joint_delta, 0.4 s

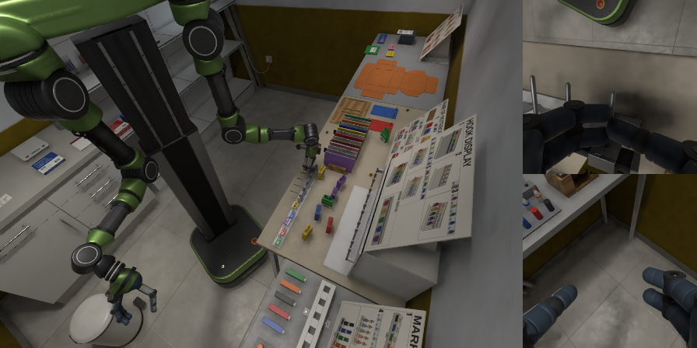R joints 46 -17 114 52 -85 50, 430 -399 195, 60 -22 -77, -34 -94 1, 64, tips 0 -41 145, 12 40 146, -12 40 146. L joints 57 -4 85 -16 -69 -120, 281 501 32, 16 -30 -94, -34 88 -34, 0, tips 0 6 126, 12 -8 130, -12 -8 130. Torso joints 811. Base. Camera 829 -101 996, -55 32 -77, 61 78 -12

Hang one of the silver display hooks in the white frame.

R500500500500500500501t500500500i500500500m500500500 L500497514501490497500t500492495i500509495m500509495
